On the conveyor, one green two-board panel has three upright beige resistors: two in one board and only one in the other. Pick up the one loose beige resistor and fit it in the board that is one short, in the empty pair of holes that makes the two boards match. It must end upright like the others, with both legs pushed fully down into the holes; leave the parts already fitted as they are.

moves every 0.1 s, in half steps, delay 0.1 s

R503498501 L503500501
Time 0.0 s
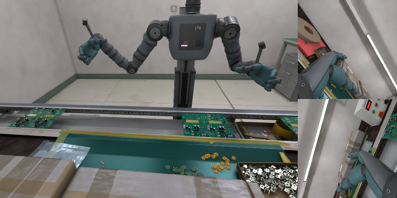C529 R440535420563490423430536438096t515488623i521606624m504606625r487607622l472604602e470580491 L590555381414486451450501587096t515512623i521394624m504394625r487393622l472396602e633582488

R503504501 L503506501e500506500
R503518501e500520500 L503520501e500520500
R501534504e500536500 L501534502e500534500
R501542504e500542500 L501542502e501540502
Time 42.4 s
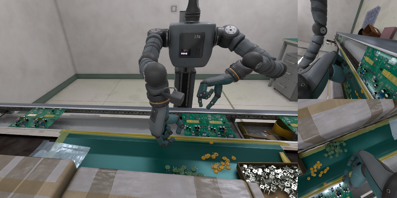C529 R519593346566573520436568465005t518533607i518562608m506543574r490540566l478539559e497550413 L551586381469586460589512456004t515467624i515439625m506457574r490459566l478461559e639566420

done
